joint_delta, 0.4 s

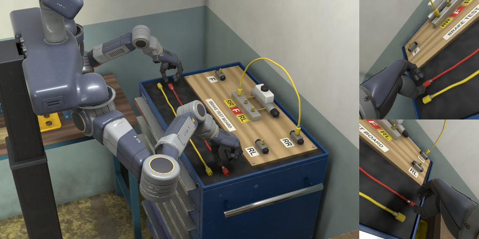R joints 68 83 -96 117 48 -69 55, 471 -261 49, 0 -11 -99, 100 -1 0, 22, tips 15 29 124, 24 65 125, 6 65 125, -10 41 66, -22 39 59. L joints 67 51 -72 114 34 -87 23, 482 283 48, 1 11 -99, -100 2 -1, 21, tips 15 -28 125, 23 -65 125, 6 -65 125, -10 -40 66, -21 -39 59. Torso joints 638. Base. Camera -105 -1406 1124, 28 76 -58, 94 -35 -1

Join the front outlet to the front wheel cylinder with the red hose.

R498496487499490503503500t500500500i500500500m500501500r500500500l501500500 L506492492497496506493501t500500500r500500500l500500500
